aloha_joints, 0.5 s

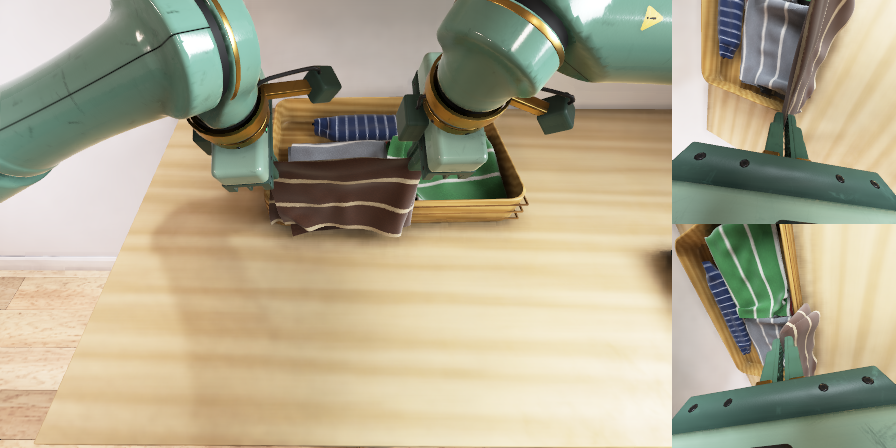R joints 112 35 -89 122 -138 105 -39, 504 -103 947, 40 5 -92, -92 -5 -40, 4. L joints 87 28 -64 122 114 -138 46, 499 86 936, 40 -5 -91, -92 -5 -40, 4. Torso joints 212. Base. Head 0 54. Camera 196 0 1235, 58 0 -81, 0 -100 0
[1.524, 0.482, -1.125, 2.127, 1.982, -2.404, 0.808, 0.04, 1.960, 0.618, -1.559, 2.128, -2.405, 1.835, -0.685, 0.04, 0.212, 0.000, 0.000, 0.000, 0.000, 0.949]

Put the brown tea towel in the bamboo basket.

[1.424, 0.402, -1.021, 1.868, 1.820, -2.355, 0.539, 0.05, 1.912, 0.557, -1.582, 1.849, -2.360, 1.727, -0.862, 0.06, 0.213, 0.000, 0.000, 0.000, 0.000, 0.949]
